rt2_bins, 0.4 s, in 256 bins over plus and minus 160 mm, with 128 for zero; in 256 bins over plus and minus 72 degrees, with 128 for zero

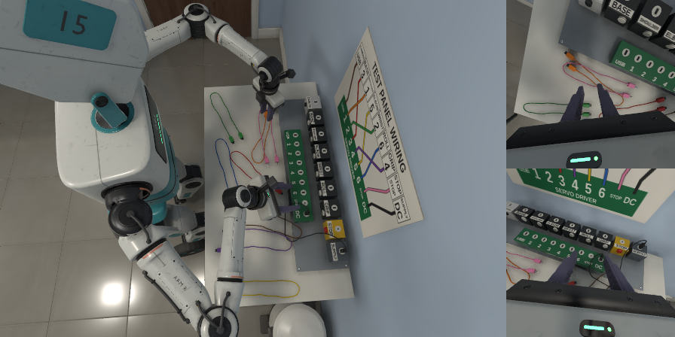R 485 -239 175, 70 0 -71, 0 -100 0, 65. L 512 124 124, 0 0 -100, 34 -94 0, 33. Base. Camera 290 -431 1069, 10 34 -93, 96 -28 1

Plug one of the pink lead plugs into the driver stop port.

0 128 128 128 128 128 128 126 114 80 128 129 128 62 189 128 128 128
